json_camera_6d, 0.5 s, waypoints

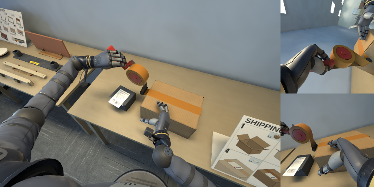R 53 87 620, -47 -24 85, 71 -68 20, 96, tips 15 -12 123, 21 105 125, 4 107 125, -13 107 121, -27 105 102. L -85 -141 638, 83 0 56, -55 9 83, 16, tips 8 -27 124, 17 -57 124, 4 -59 126, -13 -58 123, -29 -57 110. Base. Head 12 53. Camera 694, 0 -61 -79
{"right": {"position": [0.053, 0.087, 0.620], "rotation": [-0.525, -0.695, -0.491, 0.708, -0.677, 0.201], "gripper": 0.096, "thumb": [0.015, -0.012, 0.123], "index": [0.021, 0.105, 0.125], "middle": [0.004, 0.107, 0.125], "ring": [-0.013, 0.107, 0.121], "little": [-0.027, 0.105, 0.102]}, "left": {"position": [-0.085, -0.141, 0.638], "rotation": [0.055, 0.996, -0.077, -0.553, 0.095, 0.828], "gripper": 0.016, "thumb": [0.008, -0.027, 0.124], "index": [0.017, -0.057, 0.124], "middle": [0.004, -0.059, 0.126], "ring": [-0.013, -0.058, 0.123], "little": [-0.029, -0.057, 0.110]}, "base": [0.000, 0.000, 0.000], "head": [0.203, 0.919]}

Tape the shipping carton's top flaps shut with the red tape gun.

{"right": {"position": [0.054, 0.093, 0.628], "rotation": [-0.494, -0.721, -0.485, 0.717, -0.654, 0.242], "gripper": 0.096, "thumb": [0.015, -0.012, 0.123], "index": [0.021, 0.105, 0.124], "middle": [0.004, 0.107, 0.125], "ring": [-0.018, 0.103, 0.123], "little": [-0.036, 0.106, 0.101]}, "left": {"position": [-0.107, -0.138, 0.663], "rotation": [0.143, 0.974, -0.174, -0.451, 0.220, 0.865], "gripper": 0.001, "thumb": [0.018, -0.069, 0.106], "index": [0.020, -0.037, 0.115], "middle": [0.004, -0.055, 0.125], "ring": [-0.012, -0.047, 0.118], "little": [-0.028, -0.054, 0.109]}, "base": [0.000, 0.000, 0.000], "head": [0.204, 0.919]}
